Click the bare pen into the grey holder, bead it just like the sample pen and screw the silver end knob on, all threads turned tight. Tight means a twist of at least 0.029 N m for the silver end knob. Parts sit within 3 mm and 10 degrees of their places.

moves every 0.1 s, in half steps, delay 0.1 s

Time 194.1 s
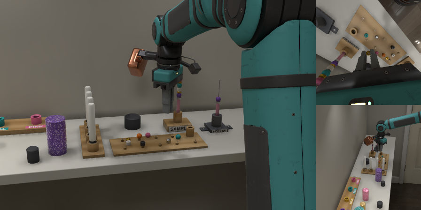C521 R511604513500600500461500408012

R576384539500532500500
R591398547500538500500
R604418554499544498500
R614434559499548498500
R616452560500548497500
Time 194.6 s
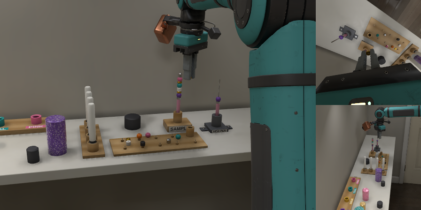C521 R528582523499600500439499420012

R612470558502546499500
R595500549502540499500
R573524538502530499500
R545538523502520499500
R520534509
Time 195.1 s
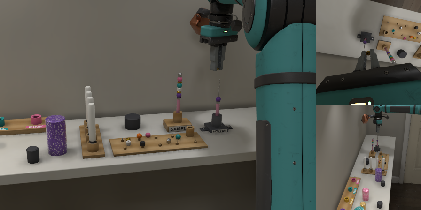C521 R547581533500600500419499441012

R507522499
R500510497500500500500
hold
hold
R499498498
hold
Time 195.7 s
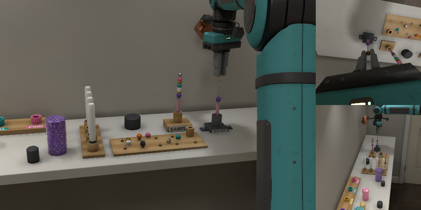C521 R549584534500600500418500443012

hold
R502506499
R502514499
R502520499
R502524499
R500534497
R500548497
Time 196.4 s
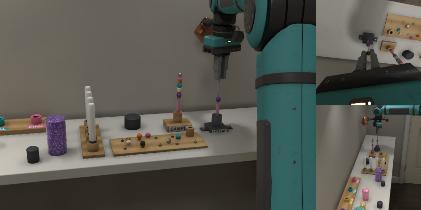C521 R550588534500600500418500443012

R499558498
R499560498
R499550498
R500536497
R500520497
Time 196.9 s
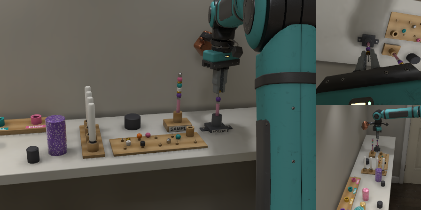C521 R550599534500600500418500443012

hold
R499500498
hold
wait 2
R499498498500500500510
hold
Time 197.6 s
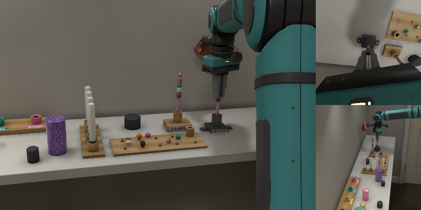C521 R550602534500600500418500443012

hold
hold
R500494497
R500482497
R500466497
R499438498
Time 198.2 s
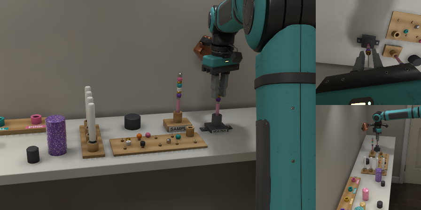C521 R550601534500600500418500443022

R497416497
R491408495500502500500
R479418487500504500500
R451448473500508500500
R426478457500514500500
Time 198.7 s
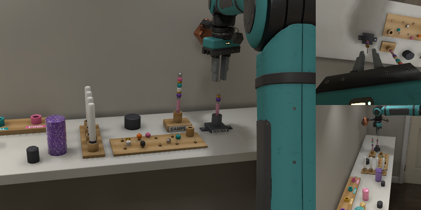C521 R549587534500600500417500444022

R403506445500518500500
R391526440500520500500
R385538436500522500500
R385542436500522500500
R384544435500522500500
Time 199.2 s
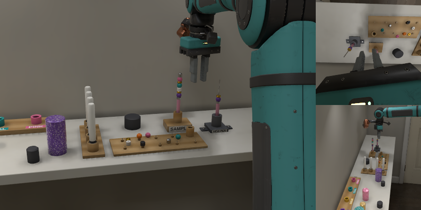C521 R530588524500600500411500454022

R385544436500520500500
R385544436500520500500
R385546436500522500500
R387548438500522500500
R389552438501520502500
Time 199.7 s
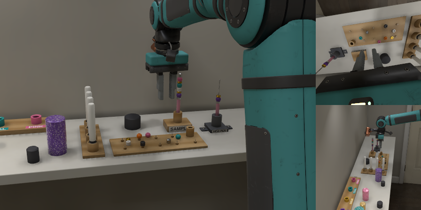C521 R506597511501600500405501468022

R398562442500518503500
R407572447500518503500
R430578459498514501500
R453578471500510500500
R476562483
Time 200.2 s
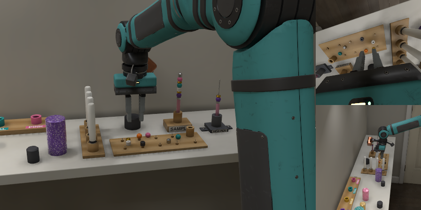C521 R486611500500600500402500481022

R491542492
R497522497
hold
R502502499
hold
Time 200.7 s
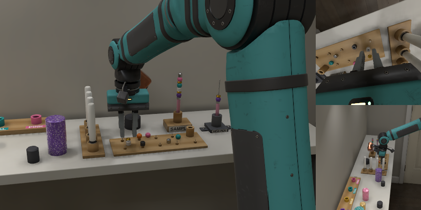C521 R483620498500600500401500484022

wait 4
R503498500
hold
hold
hold
R500504497
R500514497
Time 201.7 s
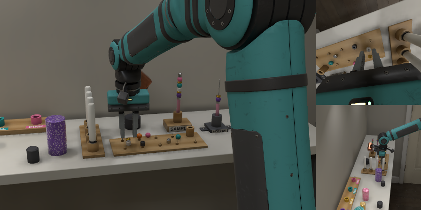C521 R483620498500600500401500484022

R500522497
R500526497
R502522499
R502518499
R502510499
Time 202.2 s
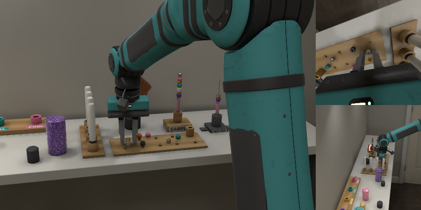C521 R483625498500600500401500484022

hold
hold
R502498499500500500477
hold
hold
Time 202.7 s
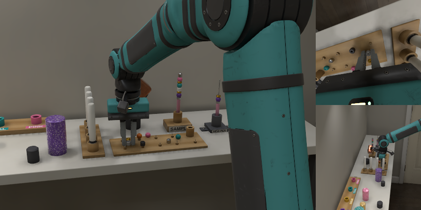C521 R483626498500600500401500484012

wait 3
R502484499
R503466497
R510436502501502502500
R519410508500508500500
R539396519500516500500
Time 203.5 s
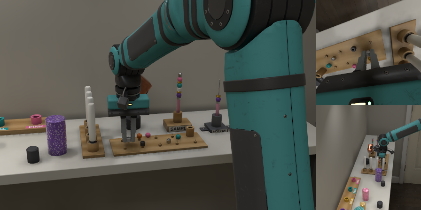C521 R483622498500600500401500484012

R558392530500524500500
R579400539500532500500
R592410546500536500500
R603424553500540500500
R607434557500542500500
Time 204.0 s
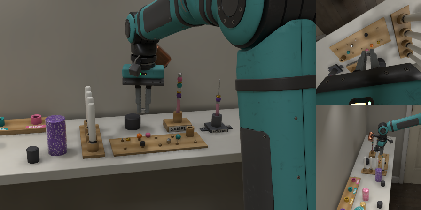C521 R495602504500600500400500501012

R610442557500546500500
R612446558499546498500
R612448558500546497500
R614450559500546497500
R614452559502546499500
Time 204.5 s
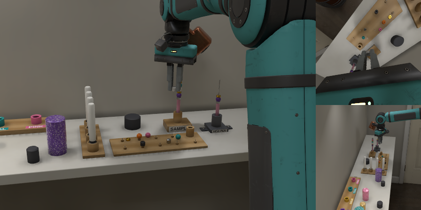C521 R517590516499600500405500532012

R614454559500546500500
R611456556500546500500
R605464556500544500500
R591482547500536497500
R572502537500528497500
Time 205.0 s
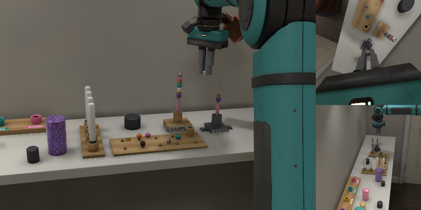C521 R540581529499600500421499561012

R545516523500518497500
R523520509
R507516502
R502508499
hold
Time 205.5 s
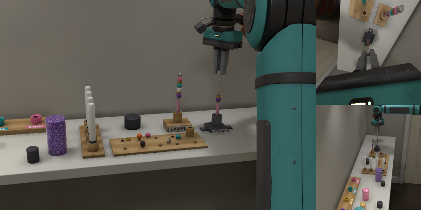C521 R550583534500600500430500571012

hold
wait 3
R496498498
hold
hold
hold
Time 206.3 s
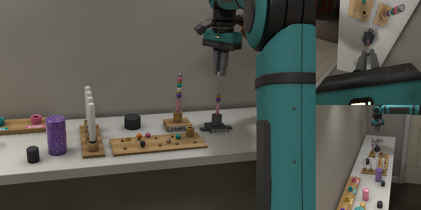C521 R549584534500600500430500571012

hold
R502504496
R502512496
R503520497
R502524499
R500532497
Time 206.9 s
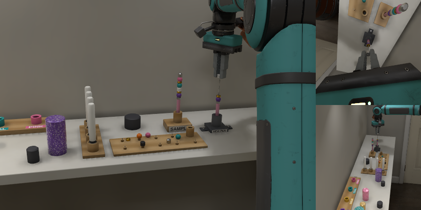C521 R550586534500600500430500571012

R500542497
R500552497
R499556498
R499546498
R497534497
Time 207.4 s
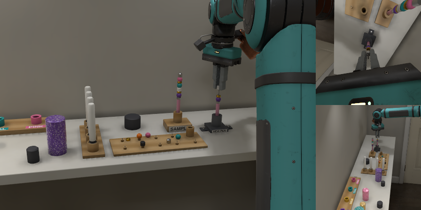C521 R550596534500600500430500571012

R499518498
hold
hold
hold
R500498497500500500511
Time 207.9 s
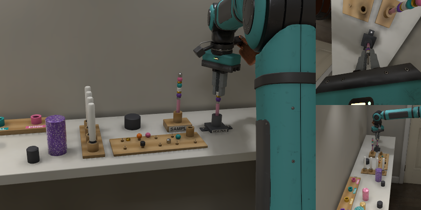C521 R550600534500600500430500571012

hold
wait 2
R499494498
R499482498
R499464498
R497436497
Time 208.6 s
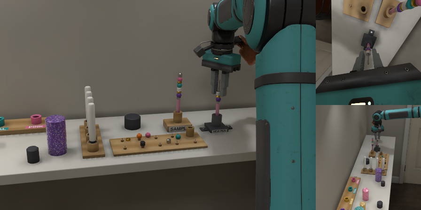C521 R550599534500600500430500571023

R497414497501502502500
R491412492501508502500
R482426484500516500500
R467450473500528500500
R457468463500538500500
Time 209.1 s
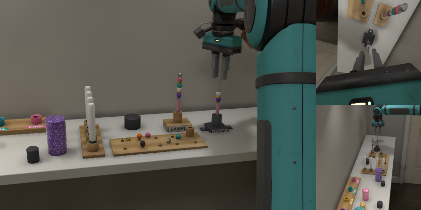C521 R549585533500600500432500574023

R450482458500544500500
R447494455500548500503
R445502455500548500500
R445506455500550500500
R443510453500548500500
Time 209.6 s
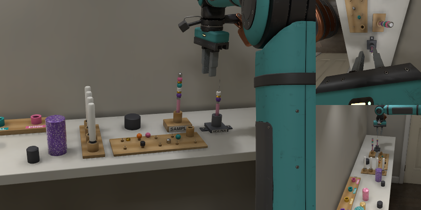C521 R539582526500600500457500590026

R445516455500548500500
R445526455500548500500
R445542455498548501500
R446566456498548501500
R449590457500546500500
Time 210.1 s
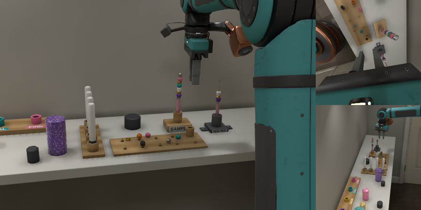C521 R528586517500600500491500600026

R458612465500538500500
R469624471500528500500
R480620482
R491604489500508500500
R495578494500504500500
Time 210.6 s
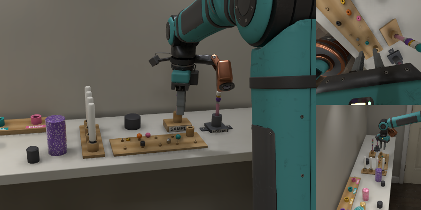C521 R519609510500600500516500599026

R499552496
R500526497
hold
hold
hold
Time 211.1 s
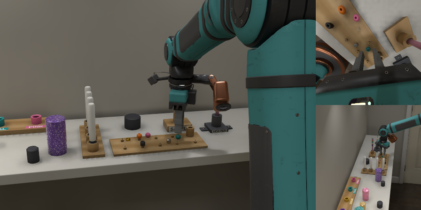C521 R519620509500600500518500598026

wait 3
R502498499
hold
hold
R499508498
R499516498
R499524498
R500526497
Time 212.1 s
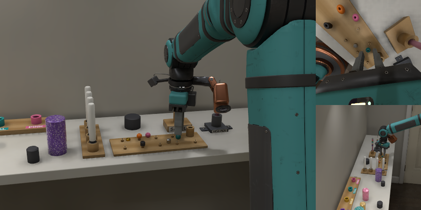C521 R519622510500600500518500598026

R500524497
R500520497
hold
R500504500
hold
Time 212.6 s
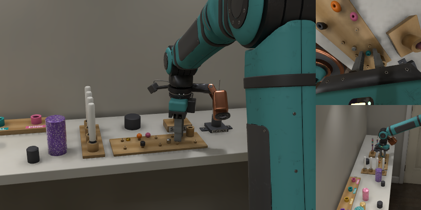C521 R519626509500600500518500598026

R500498500500500500474
hold
R500498497
hold
hold
hold
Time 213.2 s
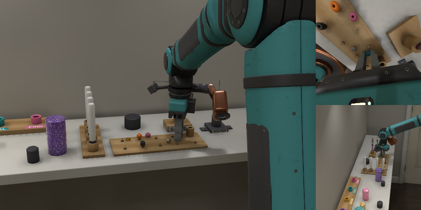C521 R519626509500600500518500598013

R500484500
R500468500
R502436499
R503408500
R507384502
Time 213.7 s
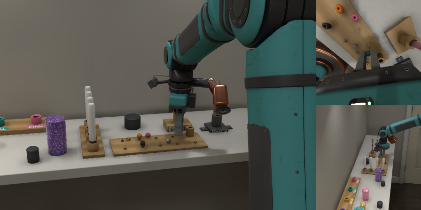C521 R519621510500600500518500598013

R511372507500502500500
R519366513
R529368520500504500500
R541376531500508500500
R557388541500510500500
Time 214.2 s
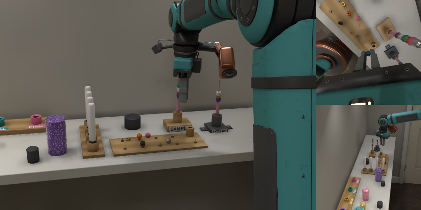C521 R522595512500600500520500598013

R573410557500512500500
R587434568500514500500
R599460576500516500500
R600480578500516500500
R590502568500514500500
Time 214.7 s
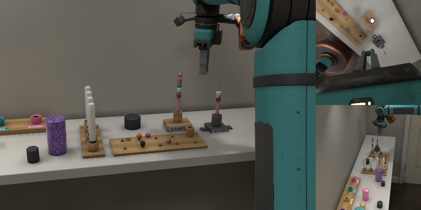C521 R538579525500600500529500596013

R570518554500512500500
R545528533
R523526515
R508518504502502499500
hold
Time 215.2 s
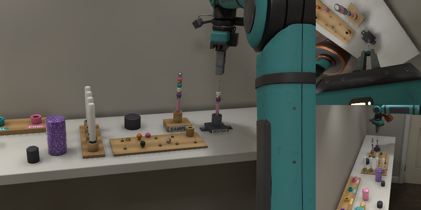C521 R550583534500600499535501594013

hold
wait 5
R497496497
hold
hold
hold
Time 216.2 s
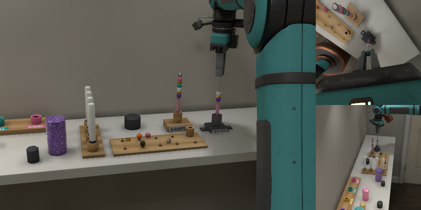C521 R549584534500600500535500594013

R499498498
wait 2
R502504499
R503510497
R503518497
R502520499
R499524498
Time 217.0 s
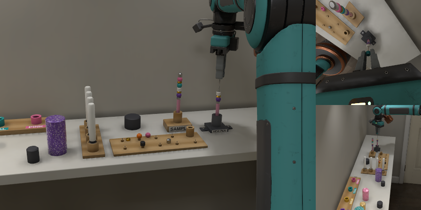C521 R550587534500600500535500594013

R499530498
R499538498
R499544498
R499538498
R499528498
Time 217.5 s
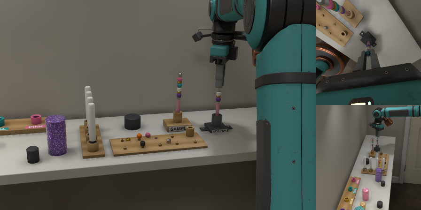C521 R550594534500600500535500594013

R499514498
hold
R499500498
hold
hold
R499498498501500502511
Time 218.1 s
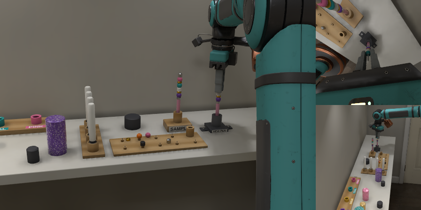C521 R550597534500600500535500594013

hold
hold
hold
hold
R500486497
R500472497
